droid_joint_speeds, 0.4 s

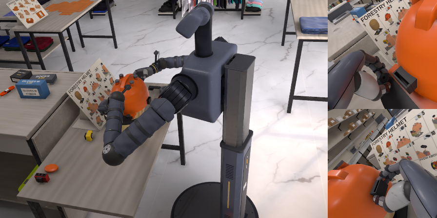R joints 36 48 -46 77 144 -49 -10, 563 -164 224, -26 95 -18, 96 27 0, 29, tips 15 24 124, 24 68 126, 6 68 125, -10 43 56, -22 42 51. L joints 40 46 -52 121 29 -69 63, 527 135 196, 13 -23 -97, -99 4 -14, 18, tips 17 -32 123, 23 -66 125, 6 -63 124, -10 -41 59, -21 -40 53. Torso joints 736. Base. Camera -477 1105 1163, 46 -67 -58, -86 -51 -9

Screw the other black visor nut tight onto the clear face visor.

[0.00, 0.00, 0.00, 0.01, 0.00, 0.00, 0.00, 0.85, 0.000, 0.000, 0.000, 0.000, 0.000, 0.000, 0.000, 0.000, 0.000, 0.000, 0.000, 0.000, 0.000, 0.000, 0.000, 0.39, 0.21, -0.24, -0.58, 1.86, 0.73, -2.26, 0.97, -0.004, -0.004, -0.001, 0.000, 0.000, 0.000, 0.000, 0.000, 0.000, 0.000, -0.001, -0.002, -0.001, -0.003, -0.003, -0.001, 0.000, 0.000, 0.000]
